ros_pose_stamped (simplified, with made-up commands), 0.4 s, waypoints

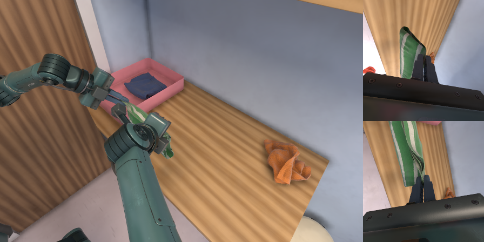R 546 -56 1054, 63 36 -68, 74 -3 67, 4. L 552 132 1054, 64 -27 -72, 74 -3 67, 4. Base. Camera 328 -341 1475, 51 47 -72, 70 -72 2
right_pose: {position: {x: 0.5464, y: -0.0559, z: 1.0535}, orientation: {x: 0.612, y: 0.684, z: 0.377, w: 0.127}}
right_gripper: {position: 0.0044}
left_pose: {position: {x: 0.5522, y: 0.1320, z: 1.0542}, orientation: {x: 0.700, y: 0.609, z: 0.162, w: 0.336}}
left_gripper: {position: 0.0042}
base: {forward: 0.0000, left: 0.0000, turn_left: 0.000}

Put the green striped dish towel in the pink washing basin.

right_pose: {position: {x: 0.6306, y: 0.0507, z: 1.0464}, orientation: {x: 0.742, y: 0.605, z: 0.262, w: 0.121}}
right_gripper: {position: 0.0028}
left_pose: {position: {x: 0.6807, y: 0.2290, z: 1.0450}, orientation: {x: 0.779, y: 0.570, z: 0.119, w: 0.233}}
left_gripper: {position: 0.0022}
base: {forward: 0.0018, left: 0.0000, turn_left: 0.002}
